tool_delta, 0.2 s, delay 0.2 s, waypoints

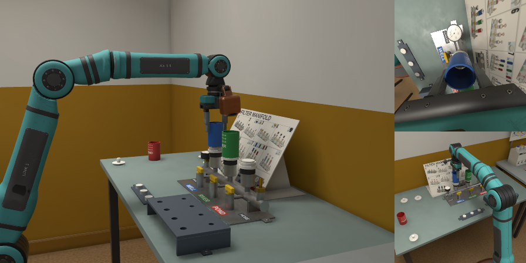R 68 223 1438, 0 100 0, 93 0 36, 57. Camera 439, 0 16 99, 100 0 0

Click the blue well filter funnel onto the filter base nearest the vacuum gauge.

R500500511500500500490
